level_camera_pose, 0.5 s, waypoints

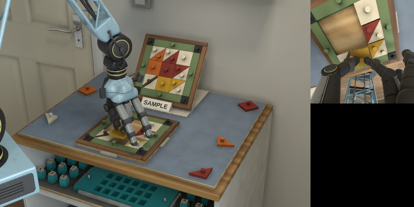R -128 782 1340, 1 100 1, 65 1 -76, 10, tips 0 -19 176, 30 108 169, 0 14 178, -30 108 169. Base. Camera 864, -1 47 88, 100 2 0
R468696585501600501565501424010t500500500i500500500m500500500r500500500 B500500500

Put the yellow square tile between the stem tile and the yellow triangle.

R468699585501600501565500424000t500504498m500495498
